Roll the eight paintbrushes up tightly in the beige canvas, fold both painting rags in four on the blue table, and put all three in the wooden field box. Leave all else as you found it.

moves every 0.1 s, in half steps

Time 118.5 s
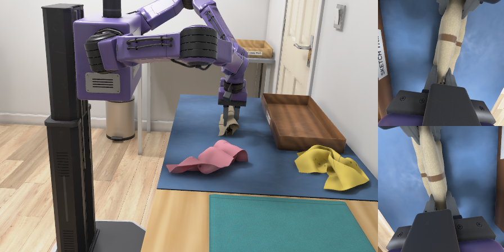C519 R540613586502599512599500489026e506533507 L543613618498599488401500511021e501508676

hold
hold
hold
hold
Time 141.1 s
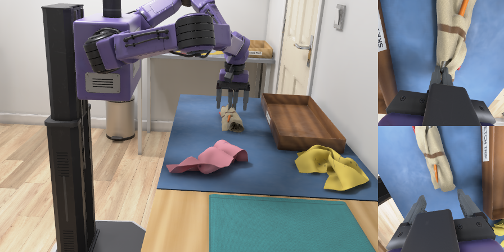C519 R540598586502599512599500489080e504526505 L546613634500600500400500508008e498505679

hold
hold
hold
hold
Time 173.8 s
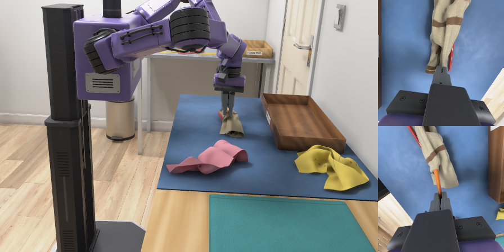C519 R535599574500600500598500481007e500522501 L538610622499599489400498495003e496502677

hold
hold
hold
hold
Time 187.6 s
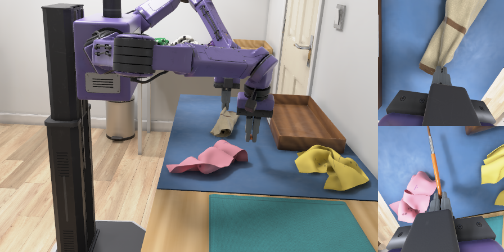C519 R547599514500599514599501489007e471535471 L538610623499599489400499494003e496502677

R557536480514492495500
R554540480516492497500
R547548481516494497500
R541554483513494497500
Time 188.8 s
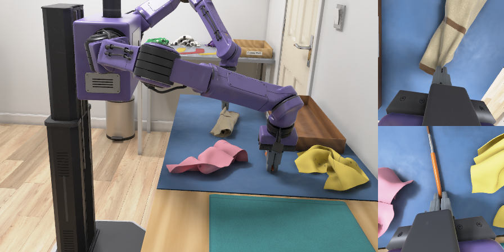C519 R562618509501596528600500496007e483541477 L538610623499599489400499494003e496502677

hold
hold
R500500500500500500523
hold
hold
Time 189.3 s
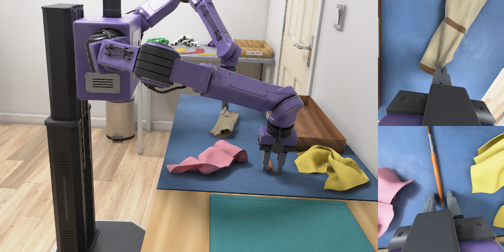C519 R562618509501596528600500496030e482541477 L538610623499599489400499494003e496502677

hold
R500494500
R498482501497502500500
R495462510494504500500
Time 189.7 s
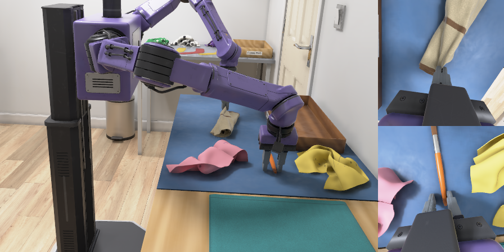C519 R562617509501596527600500496030e482540477 L538610623499599489400499494003e496502677

R489440520490506501500e486478493
R482430540489506502500e488476495
R472428559487506503500
R464438574487508503506
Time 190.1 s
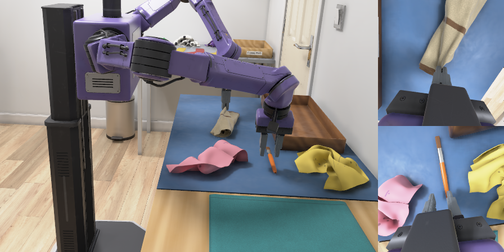C519 R560608513502597522600500493030e480536476 L538610623499599489400498494003e496502677

R460450585487508503500
R457462591489508502506
R455472595489506502500
R455478598489506502505
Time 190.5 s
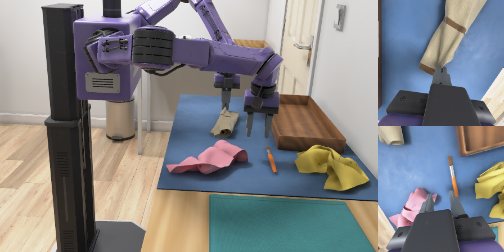C519 R552599529502599514599500487041e481531477 L538610623499599489400498494003e496502677

R453484599489506502500e526472527
R455488600489506502504e533470535
R456492602490508504500e538470541
R459494599490508504500e543466550
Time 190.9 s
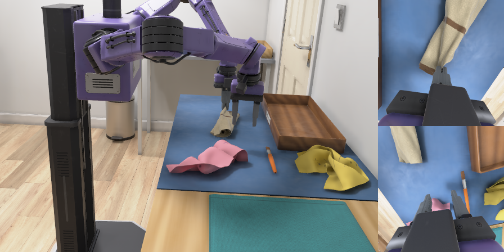C519 R544597546501600507599500483050e486525483 L538610623499599489400499494003e496502677

R462496597490508504500e546464558
R469498583490506501500e540470555
R477500562493504501500
R486500539496502501500
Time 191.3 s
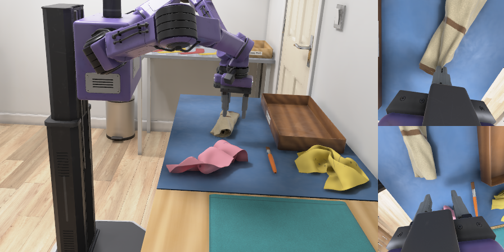C519 R538596560500600501598500479050e493520492 L538610623499599489400499494003e496502677

hold
hold
hold
hold
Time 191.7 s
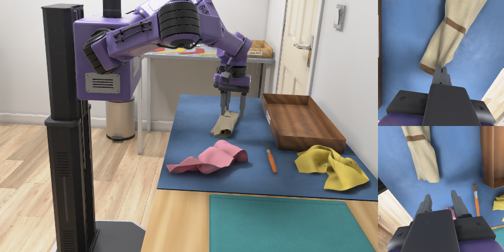C519 R538596562500600500598500479050e494519494 L538610623499599489400499495003e496502677

L500494500
L501488502
L503478500502504499500
L506470500
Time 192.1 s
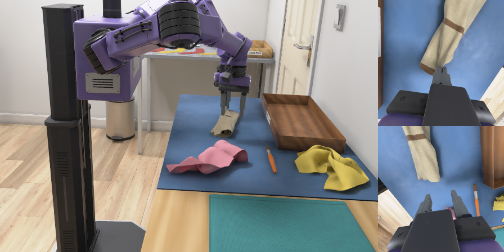C519 R538596562500600500598500479050e494519494 L538609623499599490400499495003e495501677

L509462498503506500500
L513460497503506500500
L517460496503508500500
L523464496502508499500
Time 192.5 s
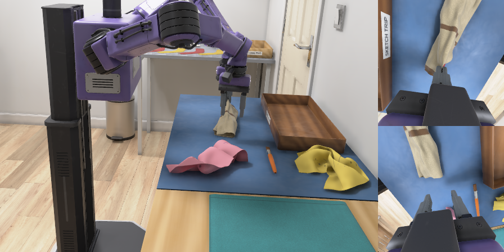C519 R538596562500600500598500479050e494519494 L540603622499600491400499498003e494499678

L524466497502508499500
L527468498502508499500
L529470496
L533472495502506499500
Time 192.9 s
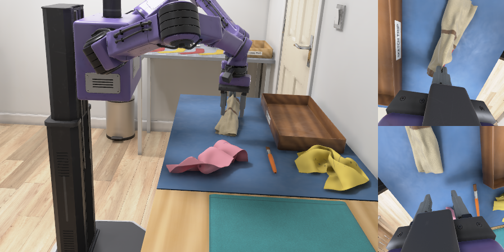C519 R538596562500600500598500479050e494519494 L544597622499600492400500503003e494499677

L534478494502508499500
L534482497502508499500
L527488498
L520492499500504500500
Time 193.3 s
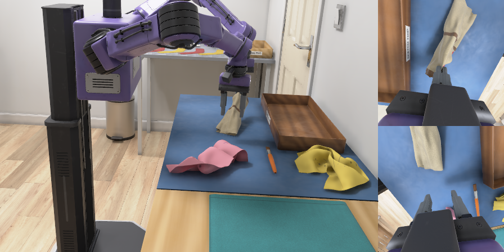C519 R538596562500600500598500479050e494519494 L550593621499600493400500507003e495500676

L511496498
hold
hold
hold
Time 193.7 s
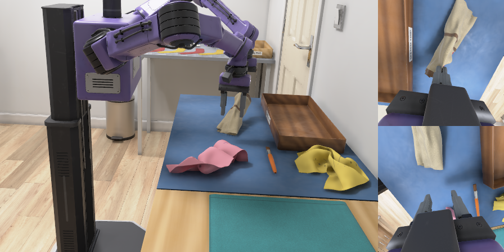C519 R538596562500600500598500479050e494519494 L552593621499600493400500508003e496501675

hold
hold
L493500501
L486502502500498500500
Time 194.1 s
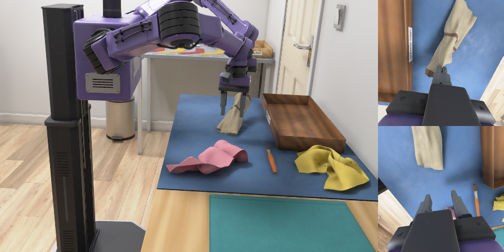C519 R538596562500600500598500479050e494519494 L551593621499600493400500508003e496501675

L473508502500496500500e491492511
L460514503500494500500e489490512
L452518502500492500500
L449522502500492500500
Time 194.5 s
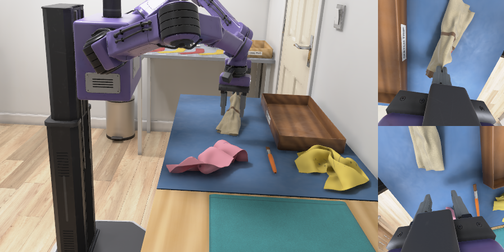C519 R538596562500600500598500479050e494519494 L546595621500600493400500505003e494499677

L449524502501492502500
L450528504501492502500
L452530502500492503500
L453532504498492501500
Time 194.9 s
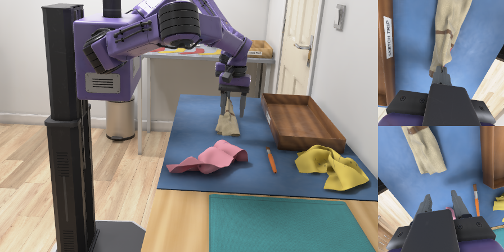C519 R538596562500600500598500479050e494519494 L538599622499600494400500500003e492497677

L456534504500492500500
L460538503500492500500
L464542502500492500500
L472544501498490501500
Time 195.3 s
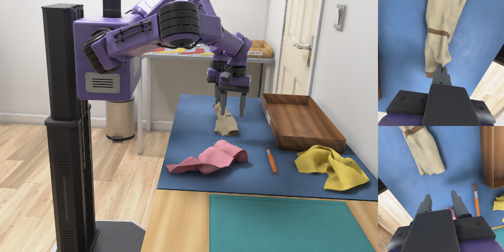C519 R538596562500600500598500479050e494519494 L530606622500600493400499495003e491496675

L480538501
L490528501500494500540
L496516501500496500540
L500506500500498500539
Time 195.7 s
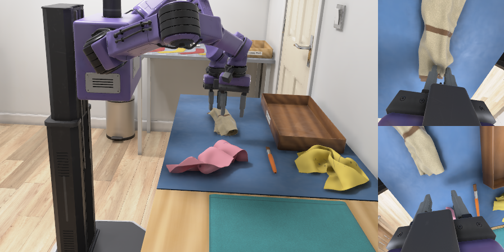C519 R538596562500600500598500479050e494519494 L528612622500600493400499491036e493497673

hold
L500498500500500500503
L500490500
L500482503500502500505
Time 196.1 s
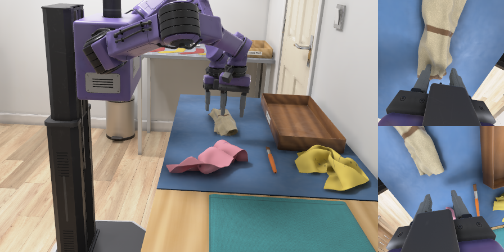C519 R538596562500600500598500479050e494519494 L528611622499600493400499491048e493497673

L501470504500504500500
L505462509499506498505e484494533
L506458513497508500500e482494540
L509458516497508500507e480496541
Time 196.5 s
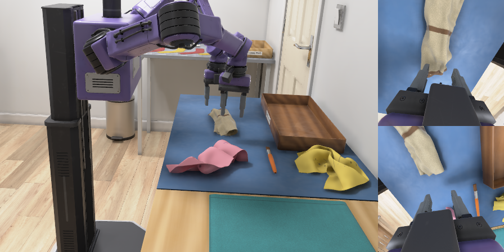C519 R538596562500600500598500479050e494519494 L528606623500600492400499493058e490495677

L510458521497508500500
L510460521497508500505
L509464516497508500500
L506472513497508500500
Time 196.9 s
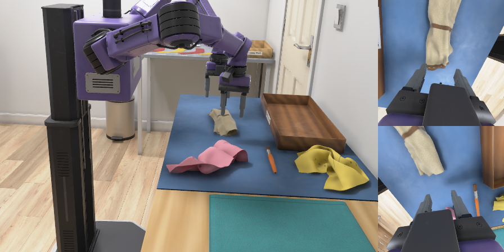C519 R538596562500600500598500479050e494519494 L530599627500600490400499498070e486495684

L504484507
hold
hold
hold
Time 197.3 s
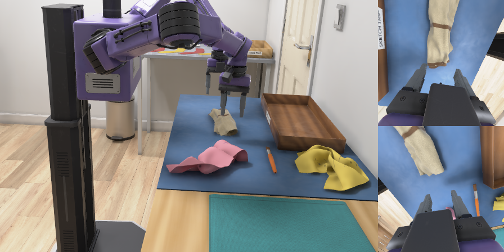C519 R538596562500600500598500479050e494519494 L531597628499599489400499501070e485495686

R498502501504498499503
R496506501509496498511
R493512501516492497500
R490516501520490496507
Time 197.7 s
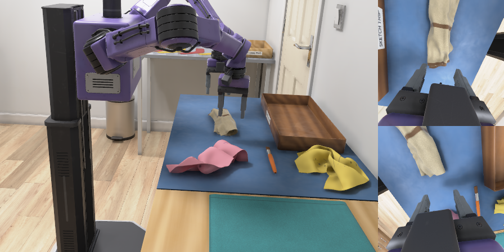C519 R537598563501600506598500482068e493521492 L531597628499599489400499501070e485495686

R489518502524486495500
R487520503527486495508
R487520503529484493500
R487520503530486495508
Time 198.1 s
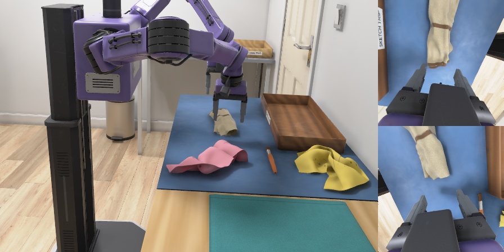C519 R535601563502598519599500489076e488527485 L531597628499599489400499501070e485495686

R487520503530484495500
R489520502530486495507
R487520503529486493500
R489518502527486495503
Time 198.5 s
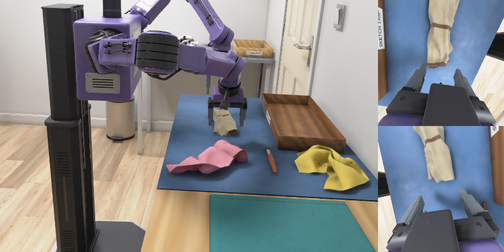C519 R533604564503592538600497499094e482534478 L531597628499599489400499501070e485495686

R490516504523488496500
R493512501516490497500
hold
R498502501504498499500
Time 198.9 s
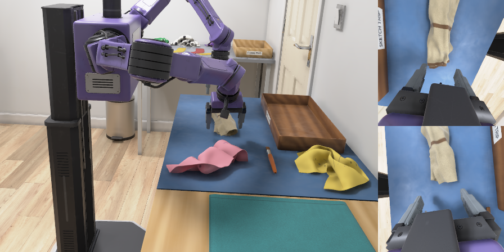C519 R532606564502589546600496504094e479538475 L531597628499599490400499501070e485495686

hold
hold
hold
R500500503500500500489
R501502510500500500471
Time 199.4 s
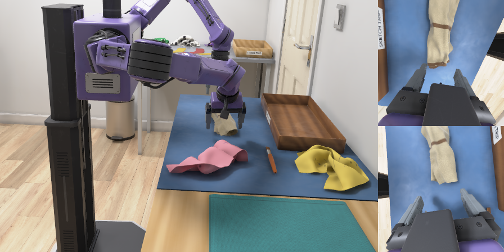C519 R532606564502588547600496504084e479538475 L531597628499599490400499501070e485495686

R503506516
R506510522500498500485
R508514525e526504517
R510516526500498500492e524506516
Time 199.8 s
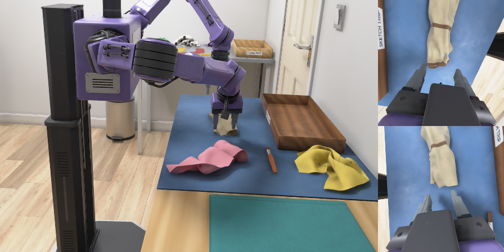C519 R532608567502588547600496504050e482538477 L531597628499599490400499501070e485495686

R510518523e524508516
R508520522
R507524520
R506526519
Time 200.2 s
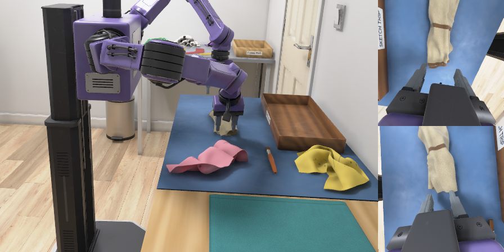C519 R534611571501588547600496505042e486539480 L531597628499599490400499501070e485494686

R506526516499500498500
R505526514
R502522511
R501516507
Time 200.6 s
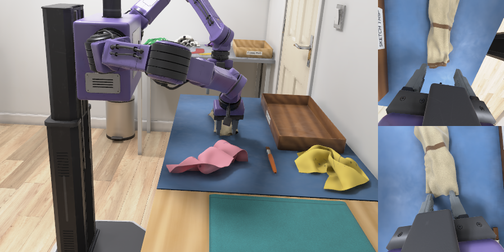C519 R535616574502589546600495505042e489540482 L531597628499599490400499501070e486495686

R500508503
hold
hold
hold
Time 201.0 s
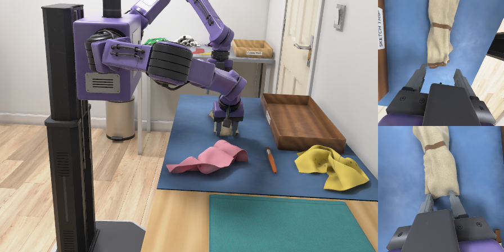C519 R535617574502589546600495505042e489540483 L531597628499599490400499501070e486495686

R500500500502500499495
hold
R500500500500500500494
hold
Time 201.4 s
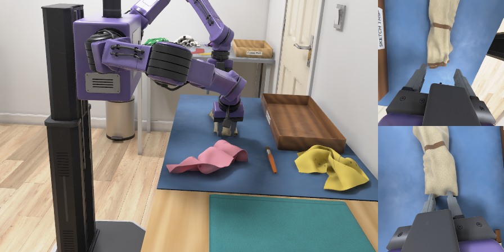C519 R535617574502588547600495505032e489540482 L531597628499599490400499501070e486495686

R500500500500500500495
hold
R500498500500500500494
hold
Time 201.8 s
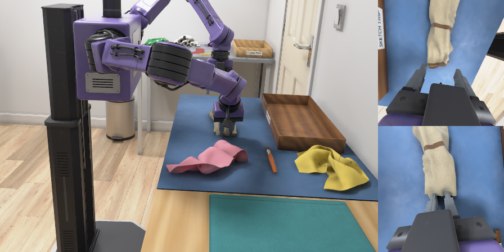C519 R535617574502588547600495505021e489540482 L531597628499599490400499501070e486495686

R500498500500500500495
hold
R500500500500500500495
hold
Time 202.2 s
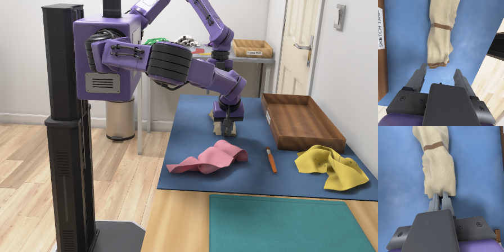C519 R535617574502588547600495505011e489540482 L531597628499599490400499501070e486495686

hold
hold
R500500500500500500497
hold
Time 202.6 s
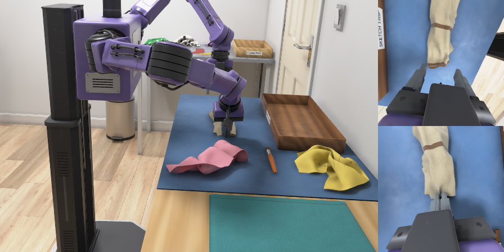C519 R535617574502588547600495505006e489540482 L531597628499599490400499501070e486495686

R500500500500500500497
hold
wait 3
R498500501500500500504
hold
